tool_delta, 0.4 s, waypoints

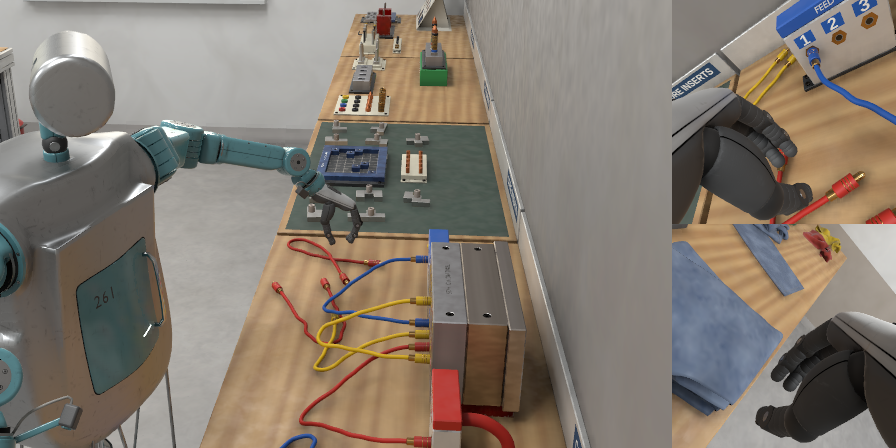R -365 743 739, 0 100 0, 2 0 -100, 27, tips 15 26 124, 21 68 125, 4 68 125. L 12 875 1945, 4 100 -9, -96 1 -28, 28, tips 15 -25 124, 21 -68 125, 4 -68 125. Base. Camera 981, 0 40 92, 100 0 0

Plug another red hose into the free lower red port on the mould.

R500500500 L501499593500500500501t500500500i500499500m500500500 B500500500
